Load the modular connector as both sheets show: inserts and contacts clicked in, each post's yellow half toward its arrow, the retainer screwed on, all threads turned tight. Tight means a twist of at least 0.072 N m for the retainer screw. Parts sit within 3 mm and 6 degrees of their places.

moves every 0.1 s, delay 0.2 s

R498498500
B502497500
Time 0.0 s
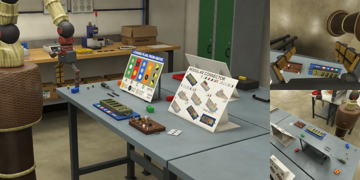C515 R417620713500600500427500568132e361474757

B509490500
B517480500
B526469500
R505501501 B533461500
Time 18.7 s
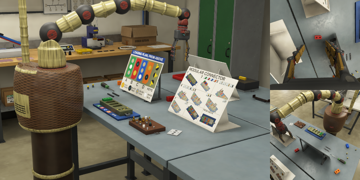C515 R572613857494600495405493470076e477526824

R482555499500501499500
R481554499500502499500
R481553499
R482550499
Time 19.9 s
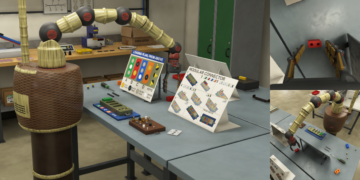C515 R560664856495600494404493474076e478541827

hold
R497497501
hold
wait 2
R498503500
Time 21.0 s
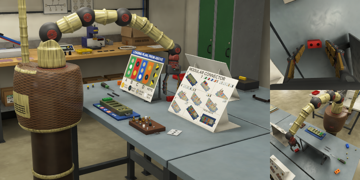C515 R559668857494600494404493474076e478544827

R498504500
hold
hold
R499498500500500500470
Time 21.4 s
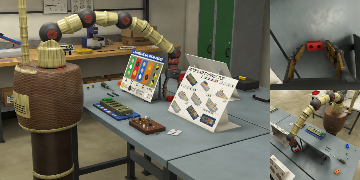C515 R559673857495600494404494473076e479547828

hold
R498498500
hold
hold
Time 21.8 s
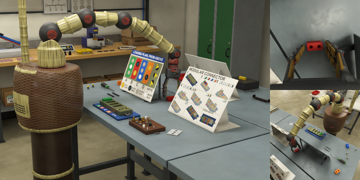C515 R559674857495600494404494473076e479548828

hold
hold
hold
hold
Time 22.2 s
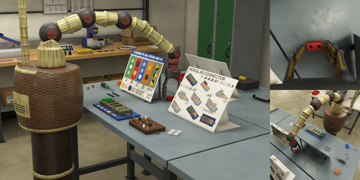C515 R559673857495600494404494473075e479547828

hold
hold
hold
hold
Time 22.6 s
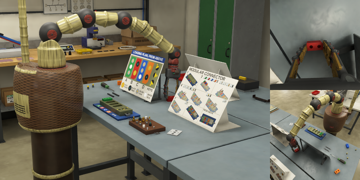C515 R559673857495600494404494473058e479547828

hold
R498496500
R499493500
R500486500
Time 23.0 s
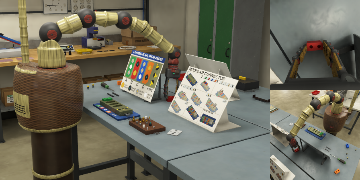C515 R559673857495600494404494473058e479547828

R501478499
R502465499
R503454499500499500500
R505444500500498500500
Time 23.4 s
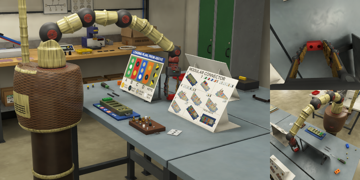C515 R560669857495600494404494473057e478544827

R505441500
R505441500500499501500
R506441500500498500500
R506441500500498500500
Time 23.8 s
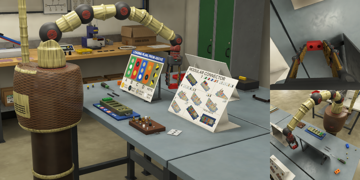C515 R562649857496600495404494472057e476532826

R505440499500498500500
R502441498
R499440497501498500500
R492442494501498500500
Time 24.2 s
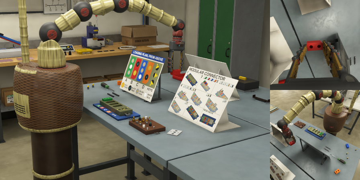C515 R565625857496600495405494469057e474522824

R484444491501497500500
R470454487501496500500
R459465483501496500500
R450482481500496500500
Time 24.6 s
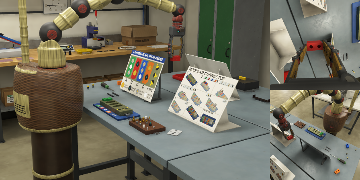C515 R563602855497600496406495466057e468508821

R447496480500497500500
R446510481500497501500
R448516481500497501500
R449521482500497501500
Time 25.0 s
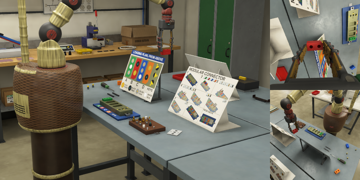C515 R545594847498600497408497461057e452488815

R449522482500498500500
R449522482500498500500
R449521482501498500500
R449522482501498500500
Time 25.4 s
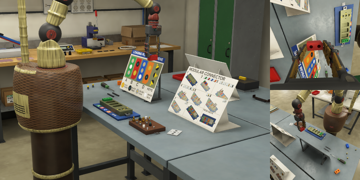C515 R524603839498600498410498457057e440478810

R449522482500498500500
R449523482500498501500
R450522482500498501500
R450523482500498500500
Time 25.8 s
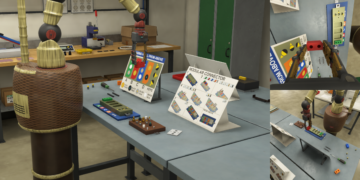C515 R504612831499600499411499455057e430473806

R450522482500498500500
R449522482500498500500
R450523483
R454528484500498500500
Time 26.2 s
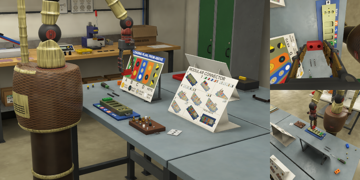C515 R484623824500600499412499452057e422471803

R459535485501498500500
R471544489501498500500
R483550493
R493549497500499500500
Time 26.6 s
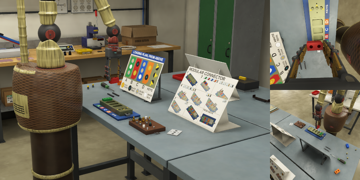C515 R465635817500600500414500450057e420472802

R498544499500499500500
R498531500
R498518500
R498506500
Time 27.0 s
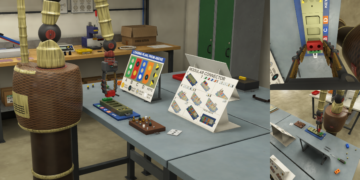C515 R461656815499600500414499448057e435485806

R498501499
hold
hold
hold
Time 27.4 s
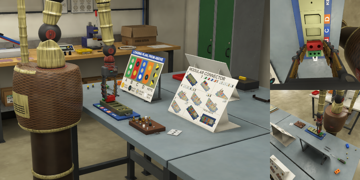C515 R461661815500600500414500448057e438490808

hold
hold
R500498500
hold
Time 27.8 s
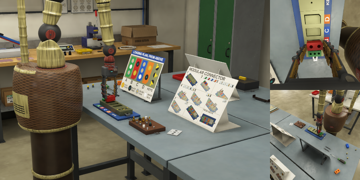C515 R461661815500600500414500448057e438490808

hold
R499499499
hold
R499500499
R500502500500499499500
R500504500
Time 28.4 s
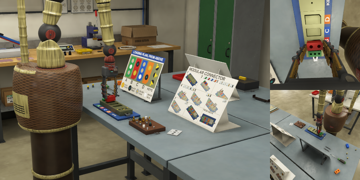C515 R461661815500600500414500448057e439490808

R499504500
R499504500
R499504500
R499504500
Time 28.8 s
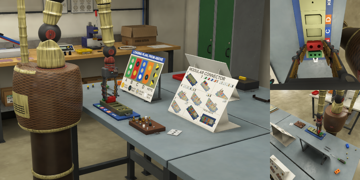C515 R461663815500600500415500448057e440491808

R499504500
R499504500
R499504499
R499504499
